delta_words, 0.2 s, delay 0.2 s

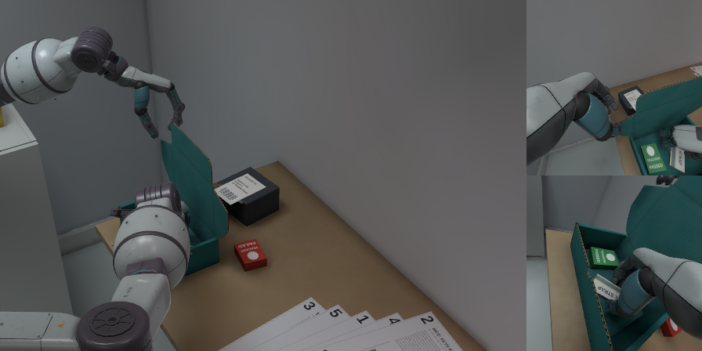R -211 1211 1375, 2 100 -1, 19 0 98, 37, tips 22 30 153, 30 87 154, 6 87 154. L -240 1003 1577, 21 92 -33, -85 0 -52, 32, tips 21 -32 153, 30 -84 154, 6 -84 154. Base. Camera 1235, 0 59 81, 100 0 0

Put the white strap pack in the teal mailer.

R down 1 tipaway 0 open 5t500496500i500503500m500502500 L right 0 open 1t500500500i500500500m500500500 B500500500
